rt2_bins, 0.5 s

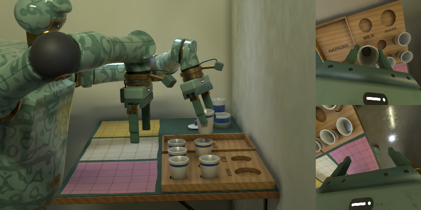R 457 -105 167, 0 0 -100, 0 -100 0, 110. L 602 134 149, 33 -10 -94, -32 -95 -1, 53. Base. Camera 734 -1165 467, -21 96 -21, 98 20 -4

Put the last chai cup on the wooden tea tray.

0 128 128 128 128 128 128 0 136 71 99 127 128 97 137 128 128 128
